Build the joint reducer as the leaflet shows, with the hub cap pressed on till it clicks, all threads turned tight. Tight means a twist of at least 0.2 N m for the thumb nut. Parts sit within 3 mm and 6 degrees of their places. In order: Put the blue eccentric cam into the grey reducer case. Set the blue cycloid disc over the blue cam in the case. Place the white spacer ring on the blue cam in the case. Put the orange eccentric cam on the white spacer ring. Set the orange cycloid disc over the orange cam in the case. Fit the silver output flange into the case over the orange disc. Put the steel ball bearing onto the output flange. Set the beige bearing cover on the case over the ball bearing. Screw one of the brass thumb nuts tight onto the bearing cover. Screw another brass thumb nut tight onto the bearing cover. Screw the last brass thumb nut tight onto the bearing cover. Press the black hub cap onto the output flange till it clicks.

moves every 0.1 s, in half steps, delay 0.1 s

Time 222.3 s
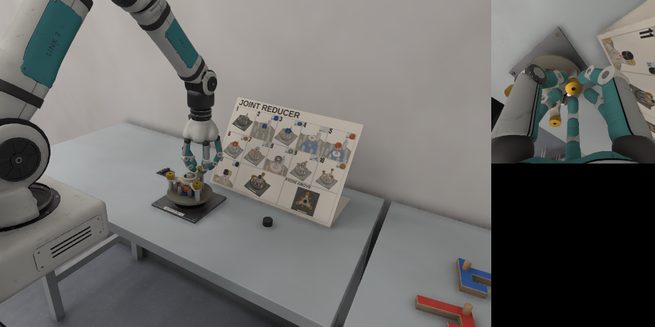C526 R474614486500600500594500466034t500475646i524493646m515520647r486520646l476492646e434484419

R500498497500396500500
R502498499500396500500
R502498499500396500500
R500498497500396500500
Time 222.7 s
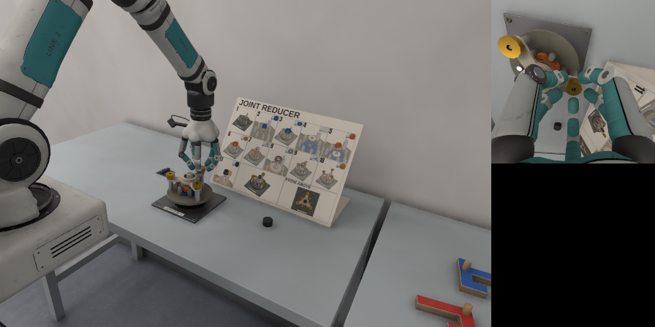C526 R474614486500600500590500543035t500475646i524493646m515520647r486520646l476492646e434484419

R500498497500398500500
R500498497500398500500
R500500497498396501500
R500500497498396501500
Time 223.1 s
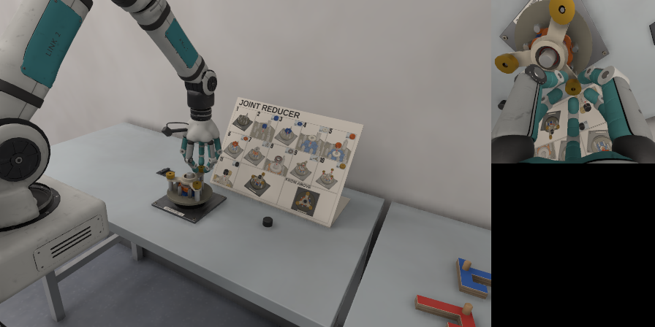C526 R474614485500600500524500597035t500475646i524493646m515520647r486520646l476492646e434485419

R502498499500396500500
R500498497500396500500
R499498498500396500500
R499498498500396500500
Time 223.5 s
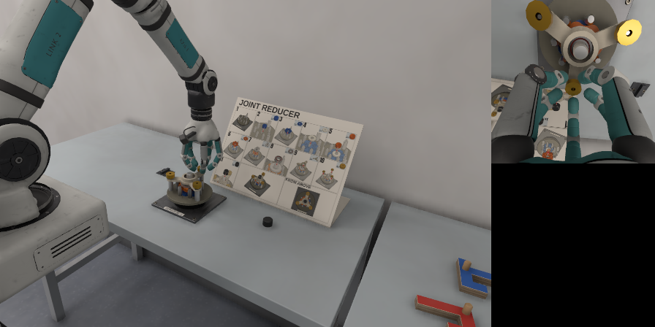C526 R474614486500600499456501590035t500475646i524493646m515520647r486520646l476492646e434485419

R500498497500396500500
R500498497500396500500
R500498497500396500500
R500498497501396502500
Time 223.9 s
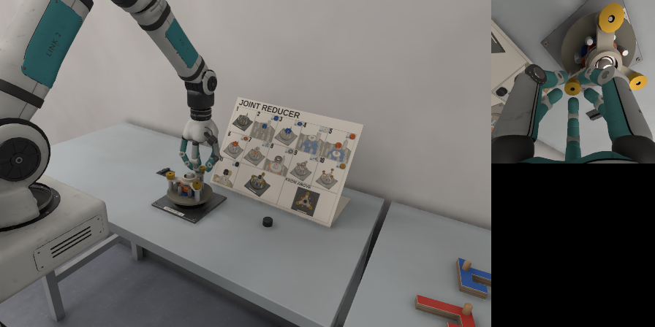C526 R474614486500600499405501532035t500475646i524493646m515520647r486520646l476492646e434485419

R500500497501396502500
R500504497500396500500
R500506497502402499500t500502500i499500500m498498500r501498500l502501500
R502504499502420499500t500505500i495501500m497496500r503496500l505502500
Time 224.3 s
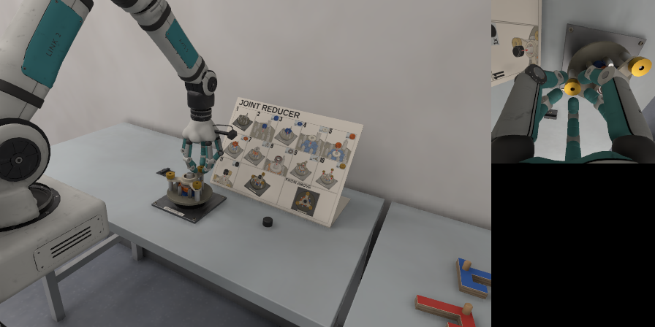C526 R474614486500600500410500456035t500475646i524493646m515520647r486520646l476492646e434485420

R500500497500444500500t500508500i492502500m497496500r505493500l508503500
R500500497500472500500t500504500i496501500m497496500r502496500l505501500
Rt500504500i496502500m497495500r503496500l505501500
Rt500501499i498501499m499499499r501499499l502500499
